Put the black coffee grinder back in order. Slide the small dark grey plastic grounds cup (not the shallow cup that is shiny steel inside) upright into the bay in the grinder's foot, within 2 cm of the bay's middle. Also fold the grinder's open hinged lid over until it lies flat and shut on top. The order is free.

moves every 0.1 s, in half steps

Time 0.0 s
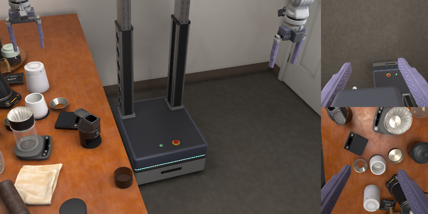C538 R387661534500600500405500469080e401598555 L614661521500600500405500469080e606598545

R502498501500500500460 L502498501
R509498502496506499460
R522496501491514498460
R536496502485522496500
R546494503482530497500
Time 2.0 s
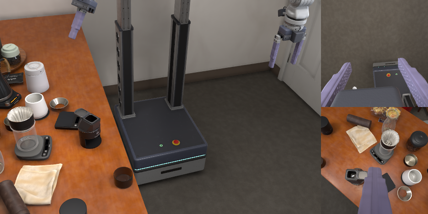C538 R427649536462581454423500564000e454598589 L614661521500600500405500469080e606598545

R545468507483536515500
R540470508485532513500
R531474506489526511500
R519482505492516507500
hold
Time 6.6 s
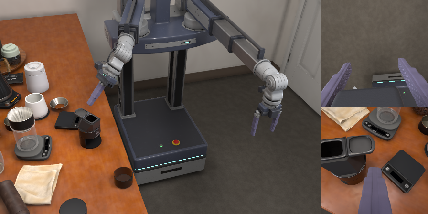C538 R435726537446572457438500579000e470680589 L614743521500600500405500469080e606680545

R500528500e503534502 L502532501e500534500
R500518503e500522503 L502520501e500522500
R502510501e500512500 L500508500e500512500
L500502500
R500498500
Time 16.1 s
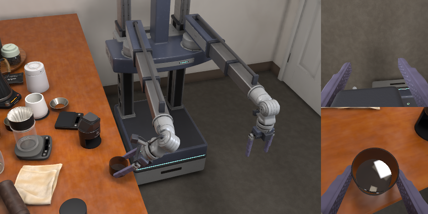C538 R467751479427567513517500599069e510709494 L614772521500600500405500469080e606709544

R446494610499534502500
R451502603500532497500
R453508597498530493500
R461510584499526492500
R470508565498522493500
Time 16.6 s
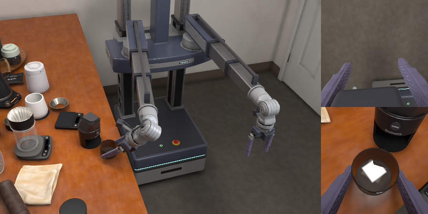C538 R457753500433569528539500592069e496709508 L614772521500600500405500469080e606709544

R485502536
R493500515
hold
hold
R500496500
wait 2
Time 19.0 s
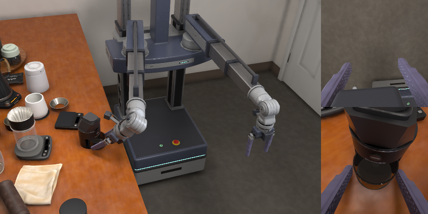C538 R447753511437570532545500589070e485709516 L614772521500600500405500469080e606709545

R548498477
R531498486
hold
hold
R499498502498500499496
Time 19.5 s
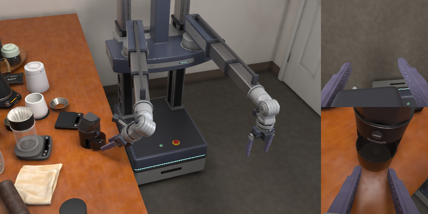C538 R454753508437570532545500589044e491709513 L614772521500600500405500469080e606709544

hold
hold
R500496500500500500500
R499496502
R490496510
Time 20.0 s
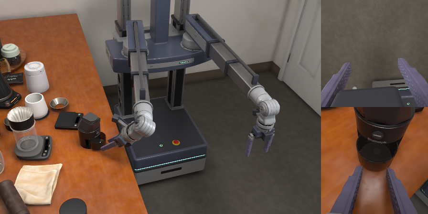C538 R454753508437570532545500589040e491709513 L614772521500600500405500469080e606709545

R478498519
R470498522
R469498521
R469496521
R471496521
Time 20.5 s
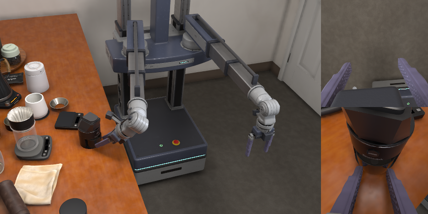C538 R447753513437570532545500589040e486709518 L614772521500600500405500469080e606709545

R482498514
R492498507
hold
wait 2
R520496490
R541496479500498500540
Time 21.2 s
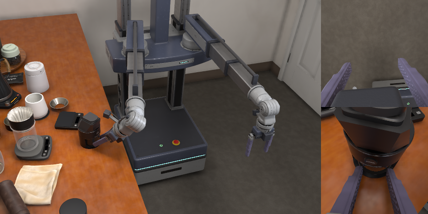C538 R445754514437571532545500589040e484709519 L614772521500600500405500469080e606709545

R558492461502488504500
R559486449502478507500
R555482441503472510500
R544480446503470510500
R533484457504474508500
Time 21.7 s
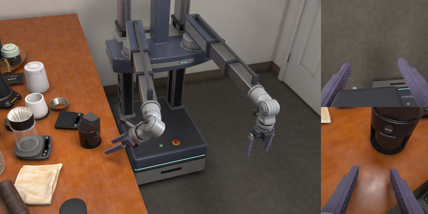C538 R459751502429566522530500595058e500709513 L614772521500600500405500469080e606709544

R524486468502480507500
R513492483500488503500
R505494494
hold
hold
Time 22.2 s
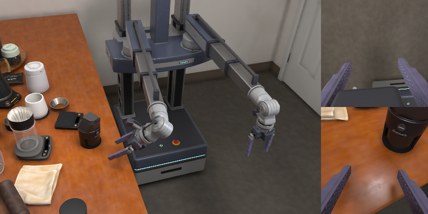C538 R462749497425564516520500598080e505709512 L614772521500600500405500469080e606709545

hold
hold
hold
hold
hold
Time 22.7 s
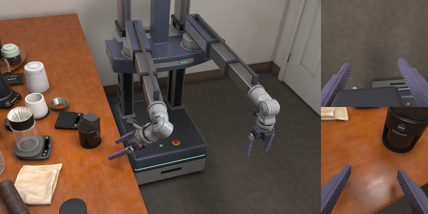C538 R462749497425564516520500598080e505709512 L614772521500600500405500469080e606709545

done
